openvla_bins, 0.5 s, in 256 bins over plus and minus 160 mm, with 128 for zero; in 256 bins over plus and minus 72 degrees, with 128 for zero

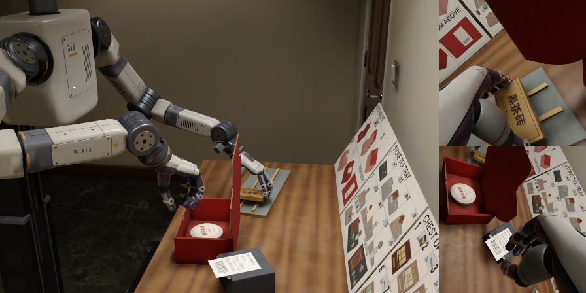R -94 126 1129, 2 94 35, 70 -26 66, 16, tips 15 31 124, 21 62 125, 4 62 125, -12 63 122, -28 65 109. L 104 156 1687, -1 97 25, -94 -10 32, 96, tips 15 12 123, 21 -101 125, 4 -102 125, -13 -101 121, -27 -97 106. Base. Camera 786, -2 -94 -35

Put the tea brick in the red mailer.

128 128 128 128 128 128 41 128 128 128 128 128 128 128 128 128 128 128 128 128 128 128 64 74 120 129 147 135 220 128 123 129 128 130 128 128 128 128 128 129 129 128 128 128 128 128 128
